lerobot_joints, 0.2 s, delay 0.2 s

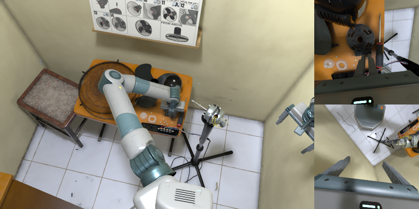R joints 120 8 -95 76 -61 97 -111, 596 35 1201, 0 0 -100, 0 100 0, 128. L joints 27 83 -62 111 -112 60 -99, 383 534 691, 0 0 -100, 75 -66 0, 11. Torso joints 681. Base. Camera -14 -29 2259, 21 39 -90, 85 -52 -3
{"right_j1.pos": 119.7, "right_j2.pos": 8.0, "right_j3.pos": -94.6, "right_j4.pos": 76.0, "right_j5.pos": -61.4, "right_j6.pos": 96.7, "right_j7.pos": -111.5, "right_grip.pos": 100, "left_j1.pos": 26.7, "left_j2.pos": 82.7, "left_j3.pos": -62.3, "left_j4.pos": 111.4, "left_j5.pos": -111.5, "left_j6.pos": 60.0, "left_j7.pos": -99.0, "left_grip.pos": 9, "t1.pos": 681.3, "forward.pos": 0.0, "left.pos": 0.0, "turn_left.pos": 0.0}

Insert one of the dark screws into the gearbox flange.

{"right_j1.pos": 119.7, "right_j2.pos": 8.0, "right_j3.pos": -94.6, "right_j4.pos": 76.0, "right_j5.pos": -61.4, "right_j6.pos": 96.7, "right_j7.pos": -111.5, "right_grip.pos": 100, "left_j1.pos": 26.3, "left_j2.pos": 82.7, "left_j3.pos": -62.5, "left_j4.pos": 112.5, "left_j5.pos": -112.4, "left_j6.pos": 60.0, "left_j7.pos": -97.7, "left_grip.pos": 9, "t1.pos": 681.3, "forward.pos": 0.1, "left.pos": 0.1, "turn_left.pos": 0.0}
